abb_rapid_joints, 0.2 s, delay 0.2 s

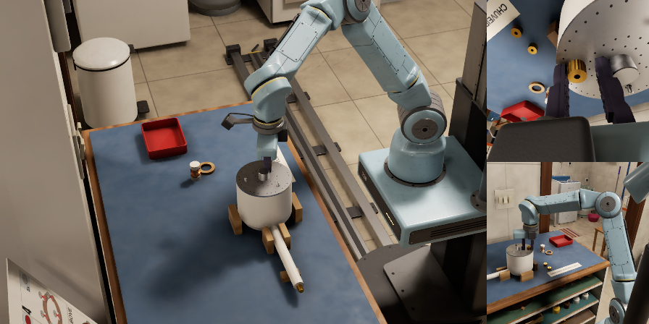R joints 17 29 56 90 -51 88 -144, 523 172 1035, 1 -1 -100, 33 94 0, 26. Torso joints 426. Camera 911 1550 2172, -18 -76 -62, -97 26 -3
MoveAbsJ [17.0,28.8,56.0,90.4,-50.8,88.0,-143.9], vmax, fine, tool0;
g_MoveTo 26.0;
Set_torso [426.1];

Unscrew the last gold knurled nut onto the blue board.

MoveAbsJ [13.2,25.4,48.6,91.8,-44.7,85.4,-109.7], vmax, fine, tool0;
